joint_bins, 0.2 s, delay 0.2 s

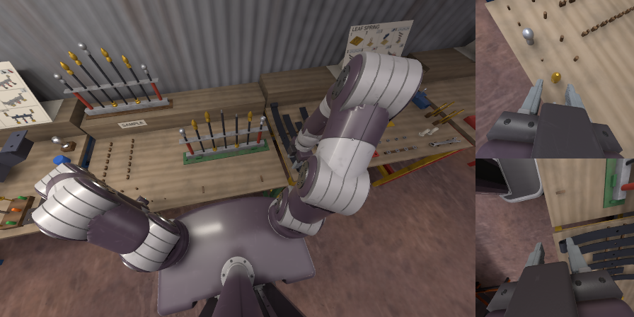R joints 30 6 30 124 -1 21 -119, 289 -321 275, -1 0 -100, 100 -2 -1, 46. L joints 49 41 63 91 0 -55 0, 294 455 77, 42 48 -77, 75 -66 0, 47. Torso joints 768. Base. Camera 6 -12 906, 48 -9 -87, -19 -98 0

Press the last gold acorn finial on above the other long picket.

128 128 128 128 128 128 128 124 128 149 120 106 128 137 128 127 128 128 128 128
